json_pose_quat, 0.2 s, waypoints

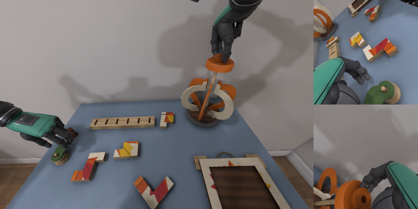R 599 -97 274, 3 -22 -98, 99 17 -1, 35, tips 14 20 124, 24 69 126, 6 71 125, -10 43 56, -22 42 51. L 321 417 58, 0 -3 -100, -20 98 -2, 52, tips 15 -13 125, 24 -80 125, 6 -80 125, -10 -41 66, -22 -39 59. Base. Head 12 28. Camera 201 19 410, 71 18 -67, 20 -98 -5
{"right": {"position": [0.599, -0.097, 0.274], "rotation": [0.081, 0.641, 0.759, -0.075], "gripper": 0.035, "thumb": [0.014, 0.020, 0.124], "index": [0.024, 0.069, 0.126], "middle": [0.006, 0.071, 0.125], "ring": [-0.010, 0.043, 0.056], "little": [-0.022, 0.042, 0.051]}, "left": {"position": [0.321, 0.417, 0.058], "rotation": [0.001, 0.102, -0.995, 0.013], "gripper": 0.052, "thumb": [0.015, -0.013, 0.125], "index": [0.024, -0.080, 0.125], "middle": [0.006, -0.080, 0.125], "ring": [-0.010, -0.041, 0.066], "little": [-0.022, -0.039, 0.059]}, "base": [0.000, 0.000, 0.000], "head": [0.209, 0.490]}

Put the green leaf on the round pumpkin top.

{"right": {"position": [0.597, -0.095, 0.270], "rotation": [0.084, 0.641, 0.759, -0.072], "gripper": 0.020, "thumb": [0.017, 0.048, 0.116], "index": [0.021, 0.054, 0.121], "middle": [0.006, 0.056, 0.121], "ring": [-0.010, 0.044, 0.055]}, "left": {"gripper": 0.053, "middle": [0.006, -0.081, 0.125], "ring": [-0.010, -0.041, 0.065], "little": [-0.021, -0.039, 0.060]}}
